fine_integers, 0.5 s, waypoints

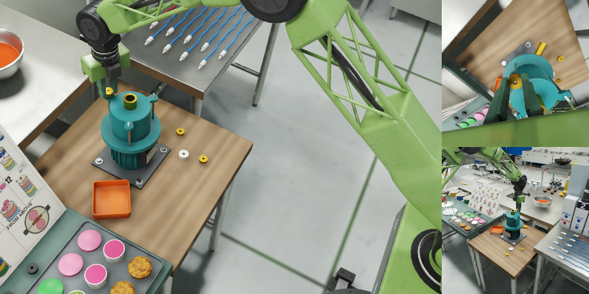R 988 3 234, 0 0 -100, -38 -93 0, 23. Base. Camera 417 722 1190, 19 -59 -78, -88 -45 12
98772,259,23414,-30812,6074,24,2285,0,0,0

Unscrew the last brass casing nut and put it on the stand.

98810,238,23282,-30697,6616,86,3402,-2,-12,0
